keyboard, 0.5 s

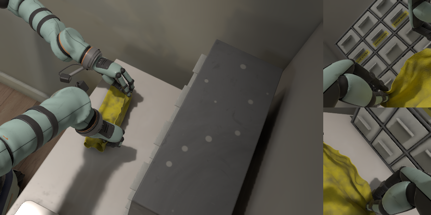R -15 836 365, -8 99 11, 97 10 -23, 0, tips 12 32 105, 17 40 105, 4 41 106. L 27 817 504, 63 70 -35, -64 71 28, 0, tips 14 -33 105, 20 -43 106, 4 -38 105. Camera 874, 13 86 49, 99 -14 0

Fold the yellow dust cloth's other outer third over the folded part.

R> d29 r1 s8 k2 l7 thumb 0 1 0 L> d24 f13 s5 i2 j4
